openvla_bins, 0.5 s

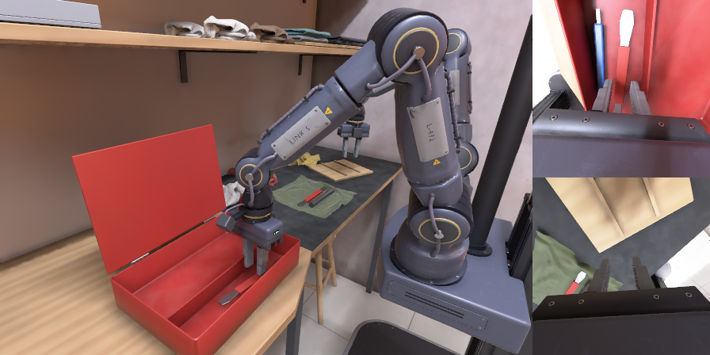R 333 -93 1192, -2 93 37, 99 -2 10, 34. L -24 190 655, -2 93 38, -74 -27 62, 27. Base. Camera 471, 2 -93 -38

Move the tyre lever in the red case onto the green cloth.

128 128 128 128 128 128 80 128 146 135 128 128 128 63 128 128 128
